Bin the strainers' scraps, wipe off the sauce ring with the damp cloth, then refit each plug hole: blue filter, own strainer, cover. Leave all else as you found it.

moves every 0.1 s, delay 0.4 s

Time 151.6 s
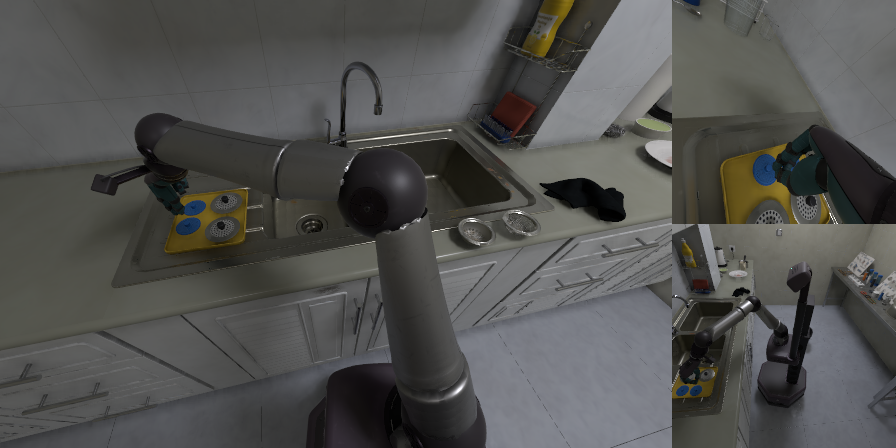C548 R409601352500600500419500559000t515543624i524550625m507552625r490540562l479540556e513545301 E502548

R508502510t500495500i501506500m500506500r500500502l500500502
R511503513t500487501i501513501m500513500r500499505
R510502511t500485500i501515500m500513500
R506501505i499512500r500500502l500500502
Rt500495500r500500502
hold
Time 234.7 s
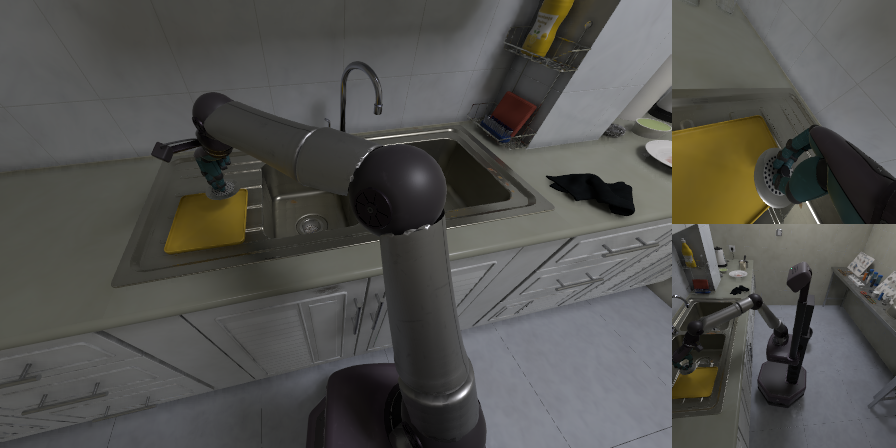C548 R427601376500600500430500571008t515534624i524553625m506561626r490542556l478542551e518543302 E502548

R546501510500505500500
R565501514500509500500
R570502515500512500500
R571503515500513500500
R571504516500513500500
R570507517500512500500
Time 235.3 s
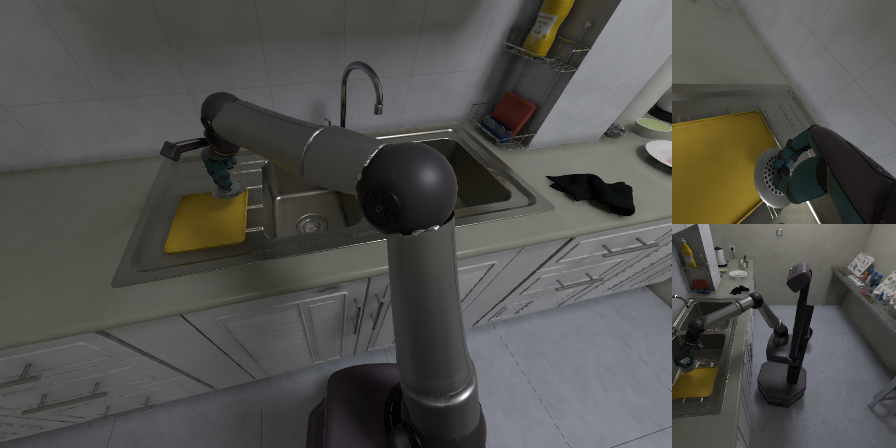C547 R431598378500600500431500572008t515534624i524553625m506561626r490542556l478542551e520539301 E502548

R568512518500512499500
R565521520500511499500
R560531521500511499500t498508498m500493497r499501499l500500499
R551542522500509500500
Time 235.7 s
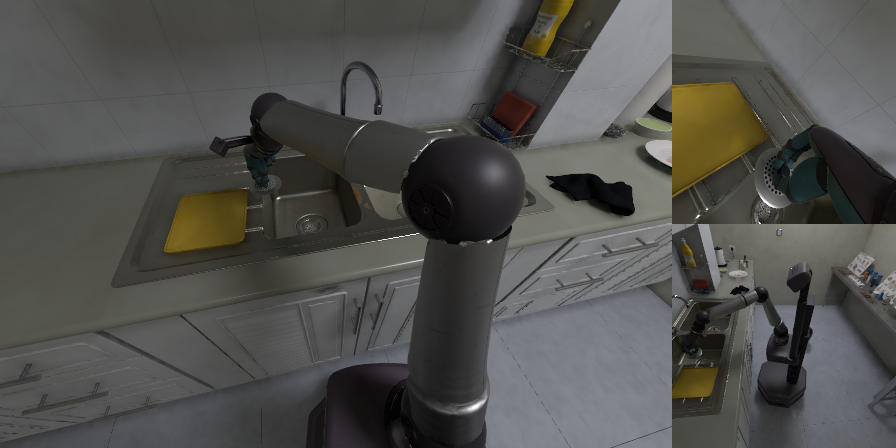C548 R456602383499600500442500581008t515534624i524553625m506561626r490542556l478542551e531537294 E502548

R540551522500507500500
R527559521500503500500
R515564520500500500500
R507565518501500500500
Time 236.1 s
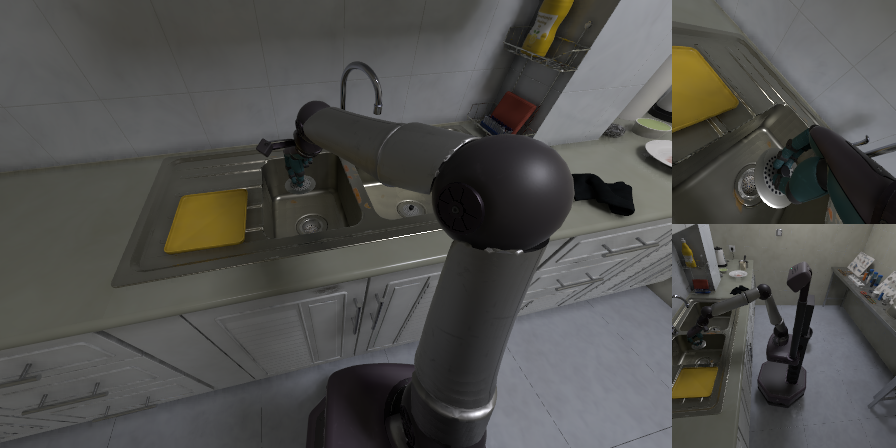C548 R477608390500600500453500588008t515534624i524553625m506561626r490542556l478542551e536535292 E502548

R502560516501503500500
R499544510t500510496m500492496
R499526506t501512496m500491496
R500511502i499498499
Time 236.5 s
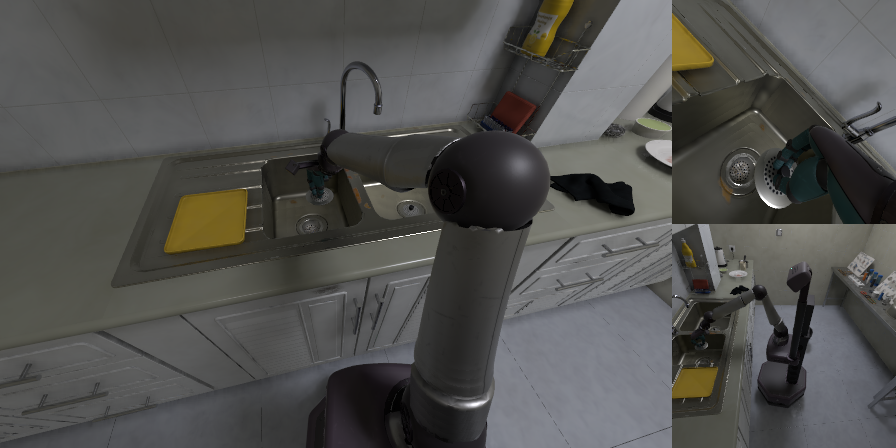C548 R488627397500600499458501591008t514534624i523553625m506561626r489543556l478542551e537539301 E502548

Rt500508498i499500500m500493497
hold
R500500499
Ri500499500
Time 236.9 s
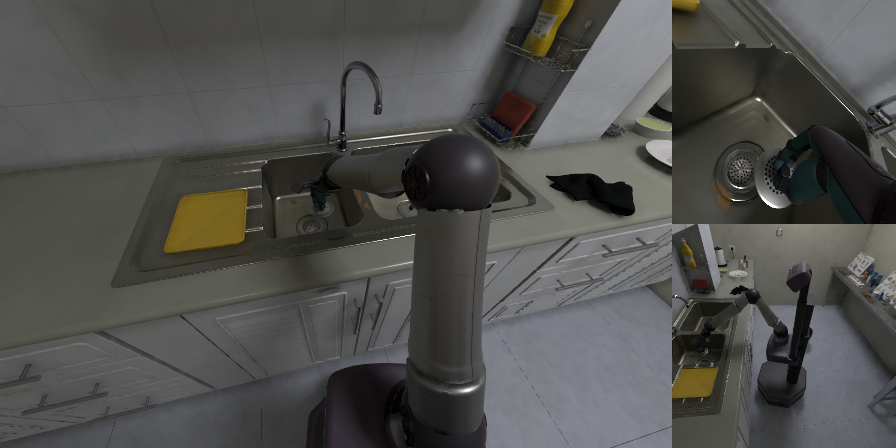C548 R488644401500600500460500592008t514535624i523553625m506561626r489543556l478542551e534545310 E502548

hold
hold
R486514495
R472529490
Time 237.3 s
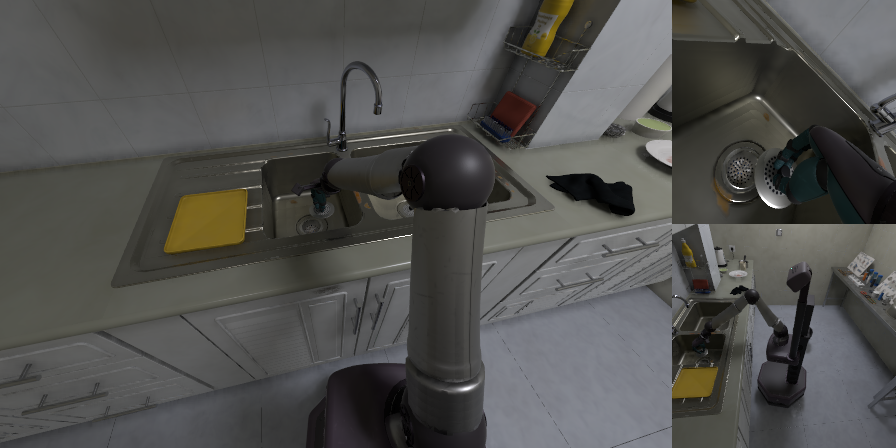C548 R488645402500600500460500592008t514534624i523553625m506561626r489543556l478542551e533545310 E502548

R468539489
R476538491
R488531495
R495522497
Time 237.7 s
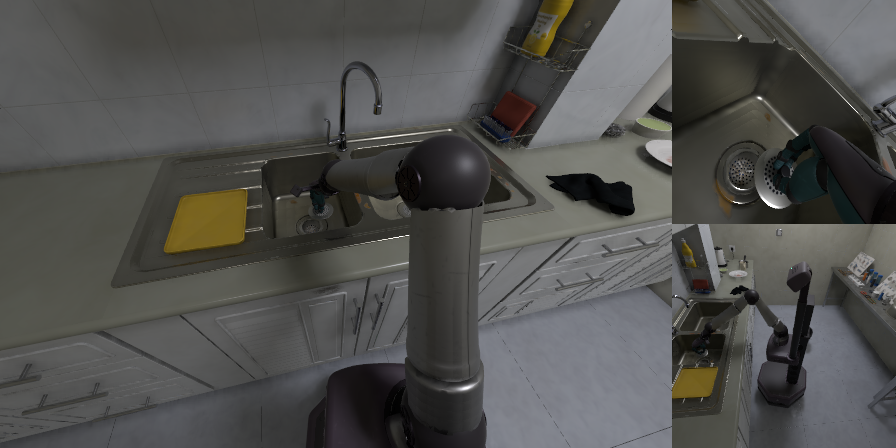C548 R484649401500600500460500592008t514534624i523553625m506561626r489543556l478542551e530546311 E502548

R499512498
hold
hold
hold
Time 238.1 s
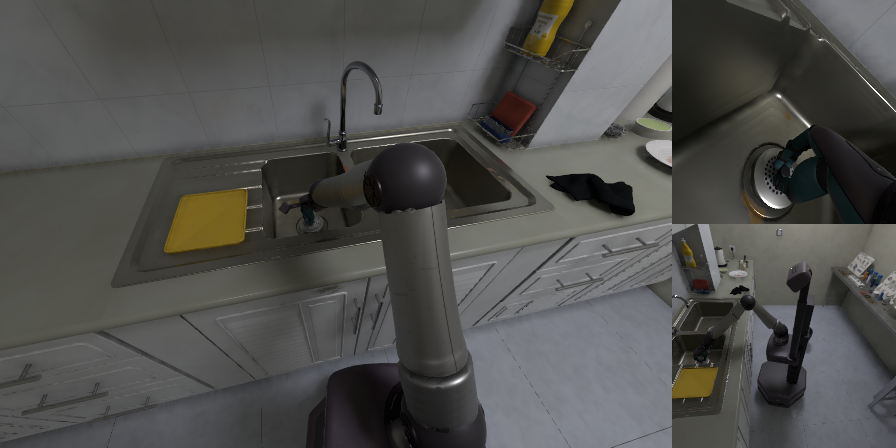C548 R478659399500600500460500592008t514534624i523553625m506561626r489543556l478542551e523550314 E502548

Rt500506499m500494498
Rt500502499i500500499m500498499
Rt500499500i500501500m500501500
Rt500497500i500504500m500503500
Rt500495500i500506501m500505500
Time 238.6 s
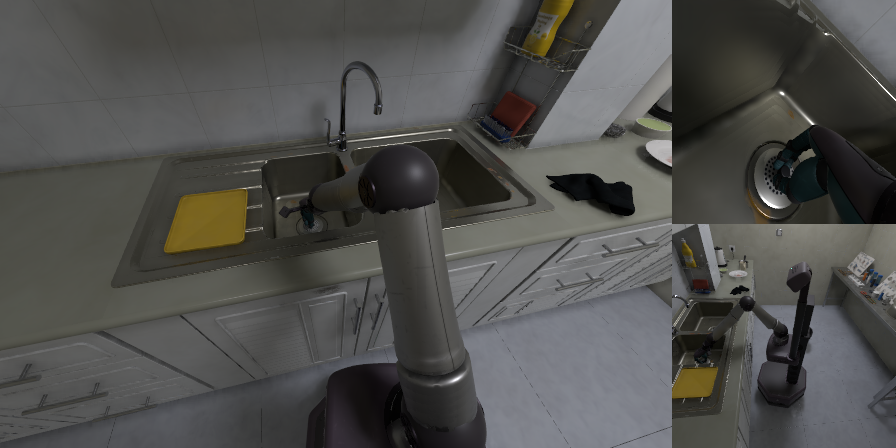C548 R478662398500600500460500592008t514534624i523553625m506561626r489543556l478542551e522551315 E502548

Rt500484500i500520501m500516500r500499504l500499504
Rt501476500i500528501m500523500r500499503l500499503
Rt501481500i500524500m500517500r500498507l501498506
Rm500509499r500499504l501500503
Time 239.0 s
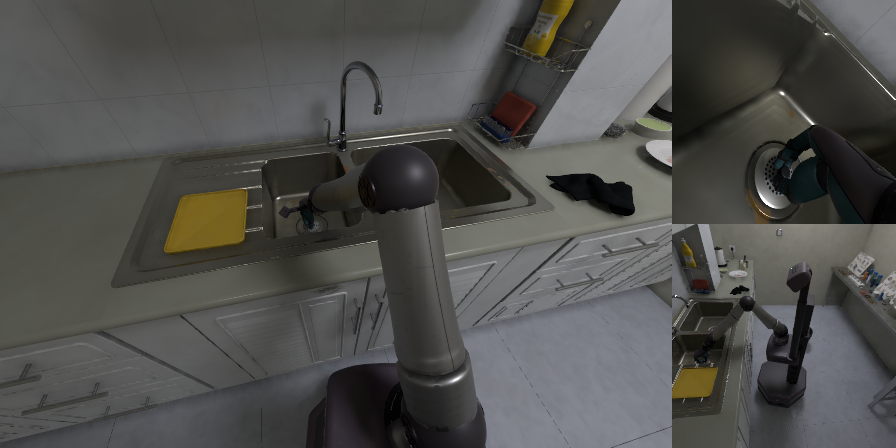C548 R478662398500600500460500592011t514532624i523554625m506563626r489543556l478542551e522551315 E502548

Ri501505499l500501503
Rr500500502l500500502
Rl500500502
Rr500500502
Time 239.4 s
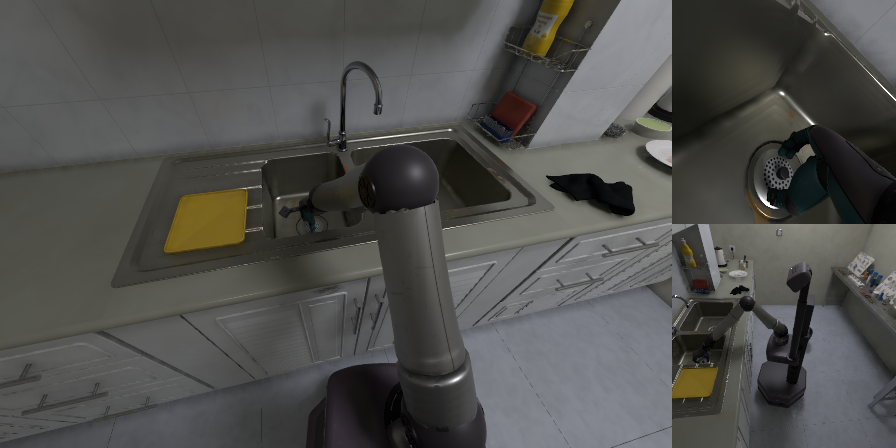C548 R478662398500600500460500592056t515511625i523581626m506584626r490541560l478540554e522551315 E502548

Rr500500502l501500501
hold
R500493500
R500486500r500500501l500499501
R501474499
R501465497
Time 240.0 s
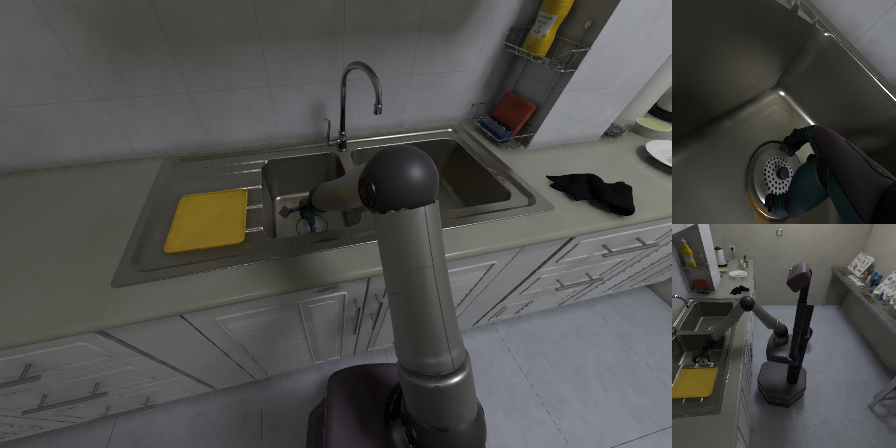C548 R478662398500600500460500592063t515508624i524586625m506586625r490541565l478540559e522551315 E502548

R502453494499500499500
R502444492498499499500
R503437489497499499500
R503435488496499499500
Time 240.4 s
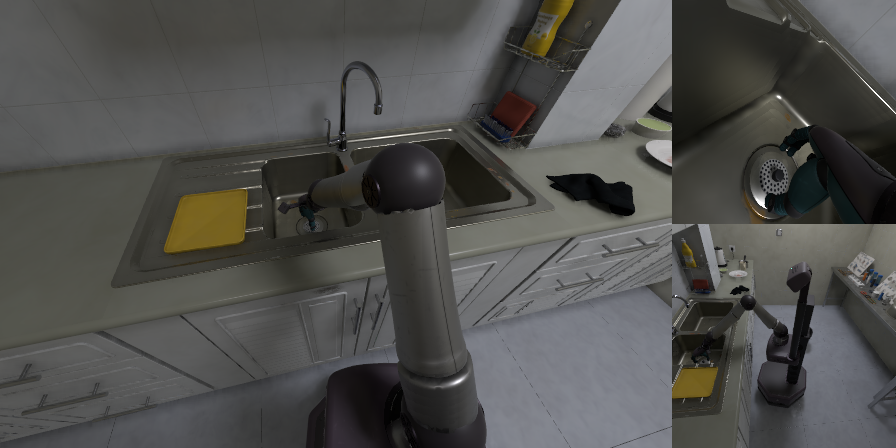C548 R478657398500600500460500592063t515508624i524586625m506586625r490540566l478539560e523550314 E502548

R504434486496499499500
R505434485496499498500
R509435483496499498500
R512437480496500498500
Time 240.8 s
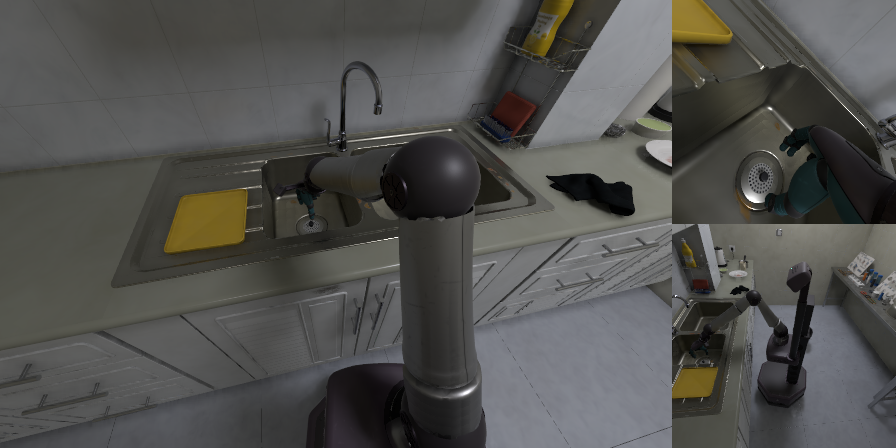C548 R478639396501600498459502591063t515508624i524586625m506586625r490540566l478539560e527543306 E502548

R519441476496502499500
R525446472496504499500
R532456469496505498500
R535466469496504498500
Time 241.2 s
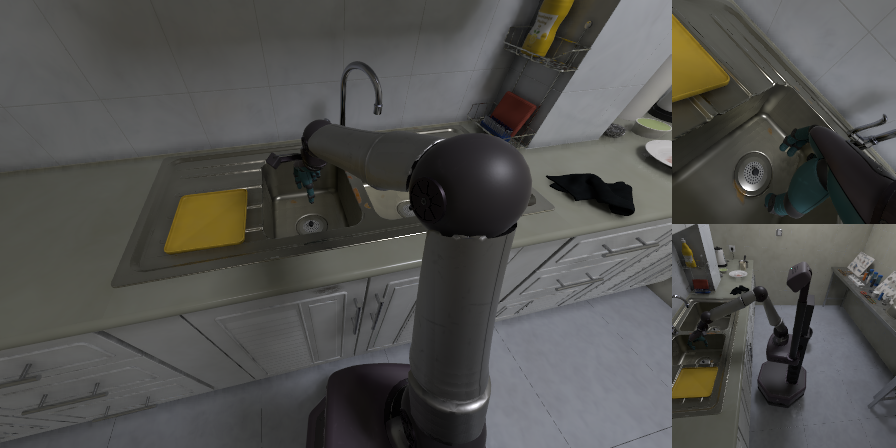C548 R481615390503600493459507591063t515508624i524586625m506586625r490540566l478539560e533536294 E502548

R528478476
R519487485
R509495492
R504498496499500500500
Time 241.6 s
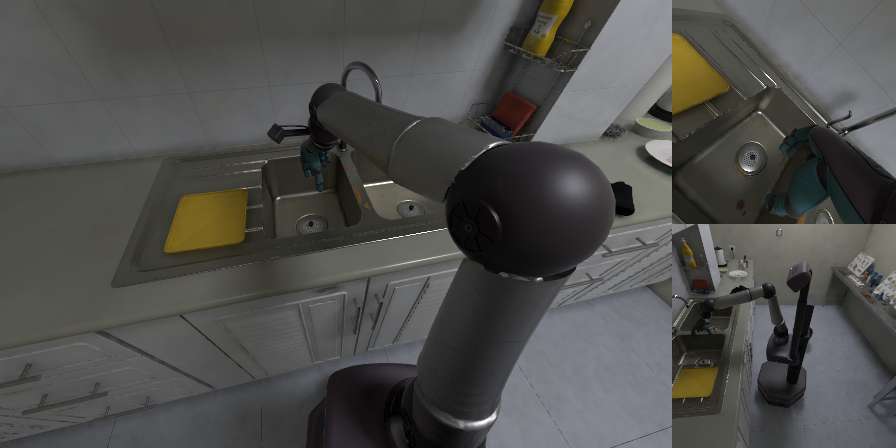C548 R490599381504599489463512592063t515508624i524586625m506586625r490540566l478539560e537532282 E502548

R502499498
hold
hold
hold
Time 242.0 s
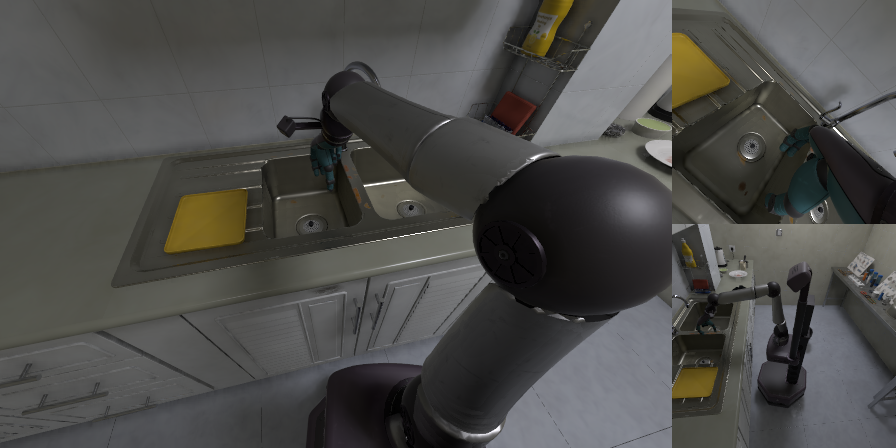C548 R492596375505599488464513592063t515508624i524586625m506586625r490540566l478539560e535530276 E502548

hold
hold
hold
hold
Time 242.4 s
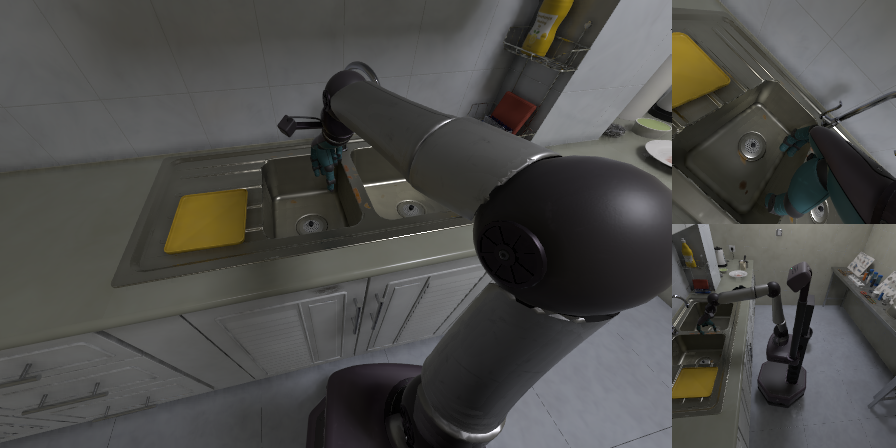C548 R494596377505599487464514592063t515508624i524586625m506586625r490540566l478539560e538531278 E502548

hold
hold
hold
hold
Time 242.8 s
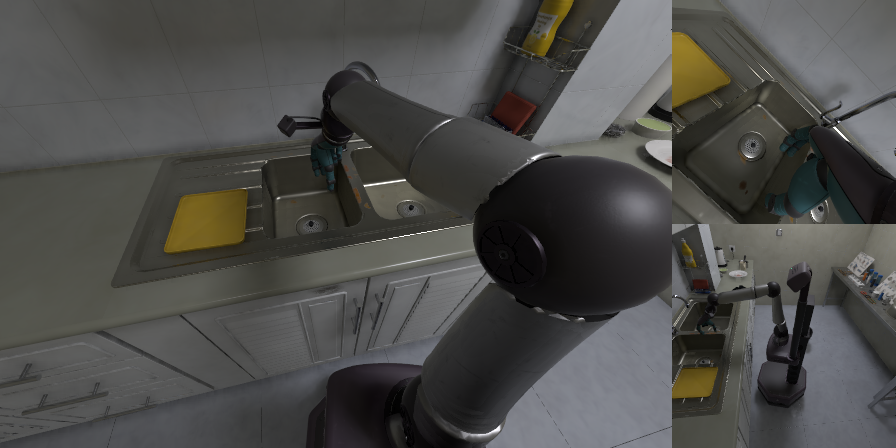C548 R494596377505599487464514592063t515508624i524586625m506586625r490540566l478539560e538531278 E502548

done
